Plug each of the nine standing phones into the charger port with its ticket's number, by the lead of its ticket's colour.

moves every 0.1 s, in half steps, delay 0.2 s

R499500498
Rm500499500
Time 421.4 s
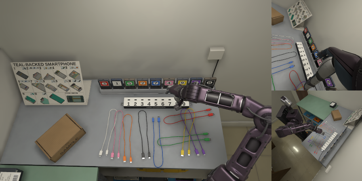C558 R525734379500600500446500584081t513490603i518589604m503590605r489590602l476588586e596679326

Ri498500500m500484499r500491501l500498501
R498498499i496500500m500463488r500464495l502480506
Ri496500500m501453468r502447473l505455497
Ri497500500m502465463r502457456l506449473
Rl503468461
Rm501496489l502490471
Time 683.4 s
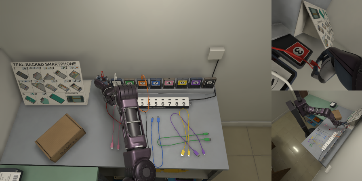C558 R427764438507513599400502507003t515529590i515550592m506538553r492536547l482535543e472699365

R501500498
hold
hold
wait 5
R501496498501498504500
R501498498500496508500
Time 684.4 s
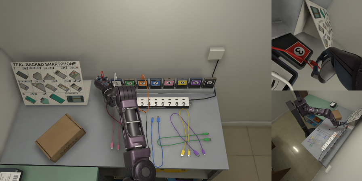C558 R427764438507509599400501507003t515529590i515550592m506538553r492536547l482535543e471701365

R502500499
R502504499
R499504498
R499504498
hold
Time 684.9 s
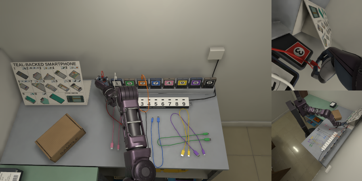C558 R427765438505509599400497505003t514529590i515550592m506538553r492536547l482535543e473703366

Rt502505498i501495497
Rt502506497i501494496
Rt502507497i501493496
Rt502508496i501492495
Rt503516491i503485490m500499501r500500501l500500501
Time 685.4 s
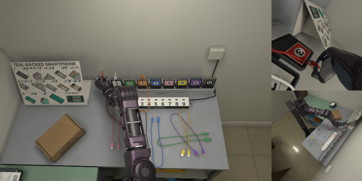C558 R427765438505509599400497505003t514529590i515550591m506538553r492536547l482535543e472703366

Rt505526482i506477481
R501502498501500502500t506530475i507473474
R503506497500500508500i507473474r500500499
R504508499501500510500t507530474i508472473m500501499l500500499
R504508499500500508500i508471472e516522505
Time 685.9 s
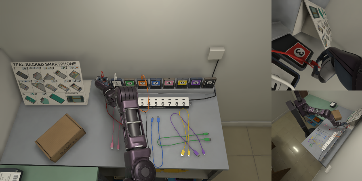C558 R427765438505509599400496505001t514531590i515551592m506537554r492536548l482535544e472703366

Rt508527476i508470471e518516505
hold
hold
hold
R502502499501498502500
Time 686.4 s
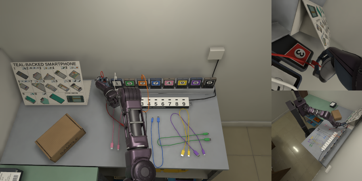C558 R428766438505509600401491505000t513533590i515554592m506538553r492536547l481535543e475706367

hold
R502502501501498502500e496502499
hold
hold
hold
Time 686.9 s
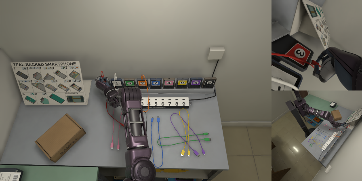C558 R428766438503508600401490504000t513533590i515554592m506538553r492536547l481535543e476706367

hold
Re504502499
R499500498e508504500
Re515508500
Re516510499
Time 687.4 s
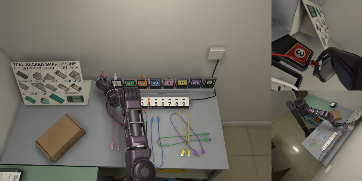C558 R428766438503508600401490504000t513533590i515554592m506538553r492536547l481535543e475706367

Re516510497
Re515510495
Re513510496
Re511510495
Re508510493
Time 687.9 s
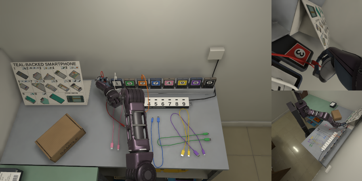C558 R428766438503508600401490504000t513533590i515554592m506538553r492536547l481535543e479708366

Re508510493
R500502500e506510494
Re503508495
hold
hold
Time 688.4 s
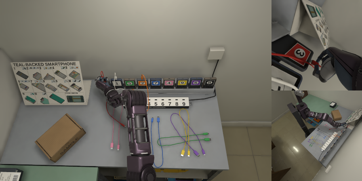C558 R428766438503508600401490504000t513533590i515554592m506538553r492536547l481535543e481710365

hold
R502502499500500506500
R504504499500500513500
R504508499501494510500
R504512499501488504500t509526477i509469470
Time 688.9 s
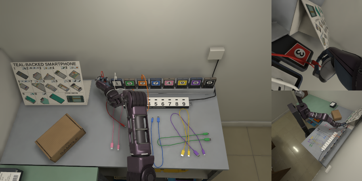C558 R428766438503509600401487504000t513533590i515554592m506538553r492536547l481535543e481711364

R504514499500486500500
R502516501
R500516500498510499500
R498518501498524499500
R498518499
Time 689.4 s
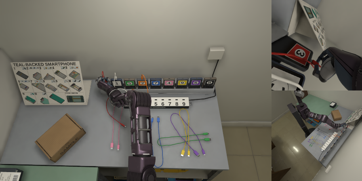C558 R429766438495507600401483497000t513533590i515554592m506538553r492536547l481535543e485714365

R499518498498506499500
R500510500499498498500
Rt503526475i508469475
hold
R498506499
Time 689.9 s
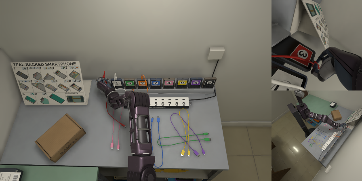C558 R429768438505508600402483506000t518534590i515554591m506538553r492536547l481535543e483715366

hold
R498506499502500493500
R496506499505500482500i508468473e480490496
R494506500508500472500
R493508498511500467500
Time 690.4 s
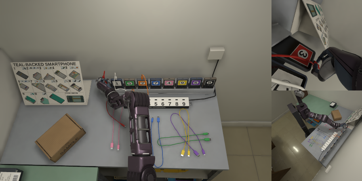C558 R429768438505507600401486506000t517534590i514554592m506538553r492536547l481535543e483715366

R495508497511500469500
R496510499511500476500
R496510499509500483500
hold
hold
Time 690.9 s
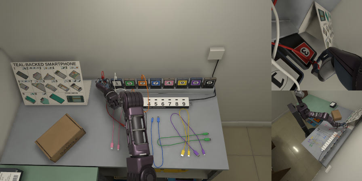C558 R428767438505497600400507505000t517534590i514554592m506538553r492536547l481535543e477711364

hold
R500506500t501515489i504480489
R499504498t500499500i500499500
Rt500498500i500502500
R502500499498500501500t500497500i499504500
R500492500491500505500e501490498
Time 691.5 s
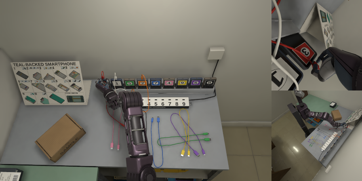C558 R428768437505496600401510505000t517533590i515553592m506538553r492536547l481535543e476711364

R499488498483500507500t499493501i500499500m500499504r500498502l500500501
R498486499478500509500t498494500i500497499m500500505r500498505l501498505
R498486501476500510500m500500505r500498505l500499503
R499486502476500510500m499500505r500500503l501498503
R499488502476500510500i500499500r500500502l501499502
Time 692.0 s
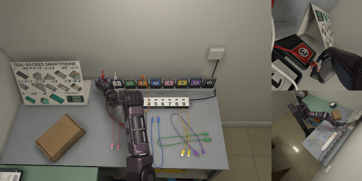C558 R428767438505508600400505504007t516526590i514555592m506538557r492534550l482533546e478708363

R499488502473500508500m500499503r500500502l501499502
R499488502473498508500e515486495
R498486501476498510500r500500502l500500501e518490497
R500488500478500509500m500500501l500500501
R500492500485500507500
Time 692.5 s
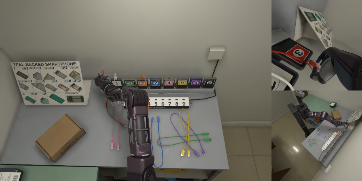C558 R427765439503529596400498503007t515525590i515554592m505537561r492534554l483532548e483704362

Rl500500501
hold
Rl500501501
hold
R499498498
R499496502
R498496507
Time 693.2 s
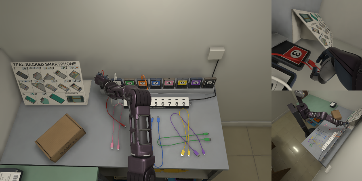C558 R427764439501537593400495503007t515525590i515554592m505537562r492534555l482533550e485703362

R499496511
R501498510
hold
hold
hold
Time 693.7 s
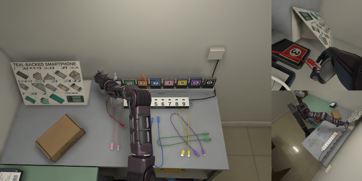C558 R427763442501537593400495503007t515525590i515554592m505537562r492534555l482533550e485704362

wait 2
Rt499504500i500495500
hold
R499500498i501495500
Rt500502500i501495500
Rt500502500i500495500
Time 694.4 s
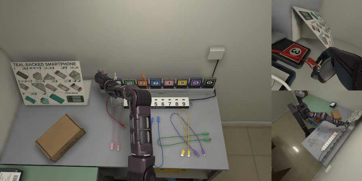C558 R427763442501537593400495503002t514528590i515550592m505536562r492534555l482533550e486705362

Rt500502500i500495499
Rt500503500
Rt501502499
Rt501506497i501493496m500500498r500501498l500500498
Rt501509495i502490494m500500497r500500497
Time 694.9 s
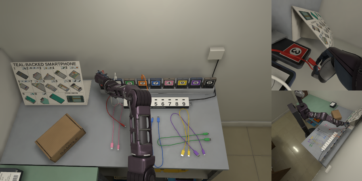C558 R427764442501537593400495503000t514530591i516545592m505537562r492534555l482533550e485705362

Rt501506497i502493496l501500498
Ri501494497m500500497r500500498l501500498
Rt501506497i501493496r500500498
Rt500508496i500492495m500500497r500500498l500500498
Rt500506497i499493496r500500498l500500498
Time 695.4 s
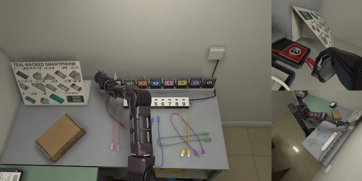C558 R427763442501537593400495503000t515531590i517544592m505537558r492534552l483533547e485705362

Rt500508496i498492495m500500497r500500498
R500500494t501506497i501493496r500500498l500500498
R499498490t501506498m500500498
R499500484t501507497i501492495m500501498r499501499l500501498
R501500483t501508496i501491494
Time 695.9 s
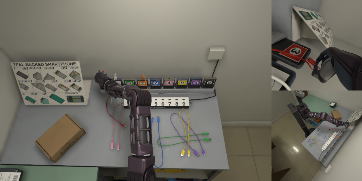C558 R427764442501537593400495503000t514531590i517544592m506537555r492534549l482533545e486705362

R502502485t502510495i502490493r500501499
Rt502511494i502488492r500501499l500501499
R499506496t502512493i502487491r500501499
R499508498
R500510500r500501499
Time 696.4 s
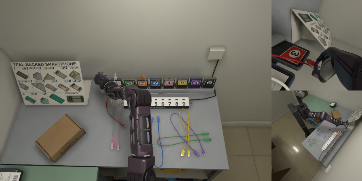C558 R427763439501537593400495503000t514532589i516544592m506538553r492535547l482535543e486703362

R502512499
R502514499
R502516499
hold
hold
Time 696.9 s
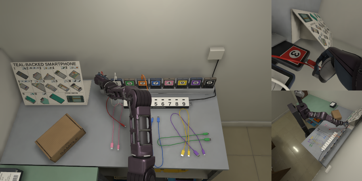C558 R427763439501537593400494503000t513532589i516544592m506538553r492536547l482535542e485704362

R502516499499510498500
R502516499501520498500
R499516498503526497500e436486488
R499516496503526497500e436490488
R501514498501524498500e442494488
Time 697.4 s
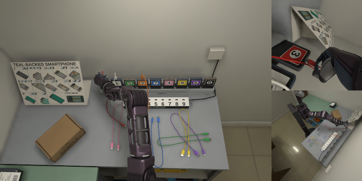C558 R427764439508536593401494511000t513532589i516544592m506538553r492536547l482535542e482703362

R504514499499520498500
R504514499499506498500
R504516499499494498500
R504516499498490499500
hold
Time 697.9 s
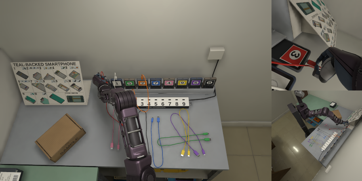C558 R427764439521533592403494524000t513532589i516544592m506538553r492536547l482535542e471700359

hold
hold
R504516499500496506500
R506516498498494515500
R506516500498504520500
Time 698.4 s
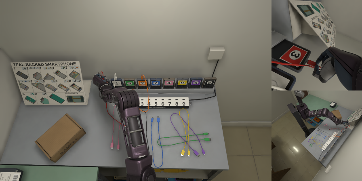C558 R427764439517534593402494520000t513532589i516544592m506538553r492536547l482535542e473701360

R504516501497512518500
R502518499499504511500
R502518499499488504500e526520511
R502518501500490500500
R504518501498502499500
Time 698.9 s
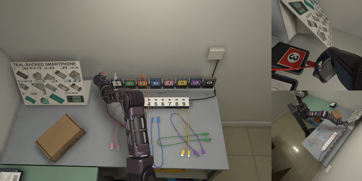C558 R427764439513535593404481521000t512533589i516544592m506538553r492536547l482535542e478704362

hold
hold
hold
R502518501
hold
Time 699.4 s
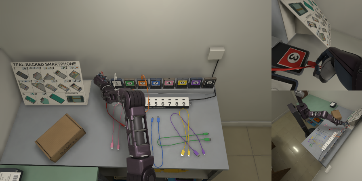C558 R427764439512536593404480520000t512533589i516544592m506538553r492536547l482535542e479704362

hold
hold
R506518498500500508500
R508518498503500518500
R510518499505500517500
R508518498503500510500
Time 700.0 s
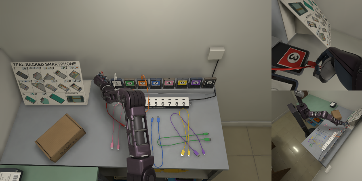C558 R427764439512535593404479520000t512533589i516544591m506538553r492536547l482535542e480705362

R499518498504500493500
R493518498503500476500e462488493
R489518499500502466500e448480489
R489520499498502467500e454480487
R498518501497498482500e485498498
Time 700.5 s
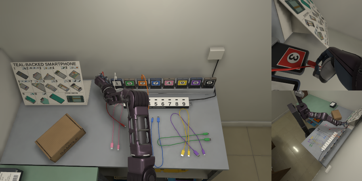C558 R428764439511531594405475519000t512533589i516544591m506538553r492536547l482535542e481707363

R504514499498492501500e516510505
R508514500500496519500
R510514499499504525500
R506512500498506515500
R502512499498504499500
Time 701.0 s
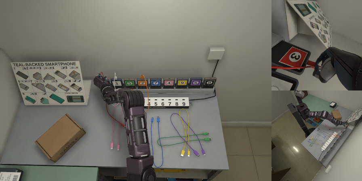C558 R427765439512530595403485517000t512532589i516544591m506538553r492536547l482535542e479706362

hold
hold
R502512499499500498500
hold
hold
R504512501497500503500
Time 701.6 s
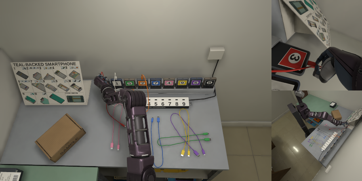C558 R427765439512531594404478520000t512533589i516544591m506538553r492536547l482535542e480707363

R504514501495500506500
R502514501495500497500
R500514500496500489500
hold
R502516499498500499500
R502516499499500502500
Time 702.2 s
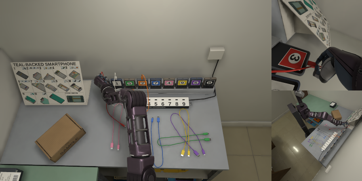C558 R427765439512532594404479520000t512533589i516544591m506538553r492536547l482535542e480706363

hold
hold
R502506499
R499498498
R499496498
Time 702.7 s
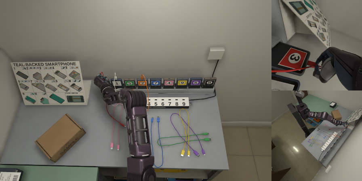C558 R427765439512532594404478520000t512533589i516544591m506538553r492536547l482535542e480707363

hold
hold
hold
R499500498t503507496i502493495m500500502r500499501l500500501
Rt502497500i500505499m500499503r500499503l500499502
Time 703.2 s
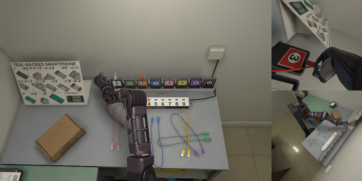C558 R427764439512533594404479520000t513532589i516543591m506538553r492536547l482535542e481705362

Rt501490501i498513500m500499508r500498507l501497505
Rt501489502i498514501m500499505r500499505l501498506
Rt502489502i499510501
Rt501495501i499503500m500500503r500500502
Rt500499500l500500501
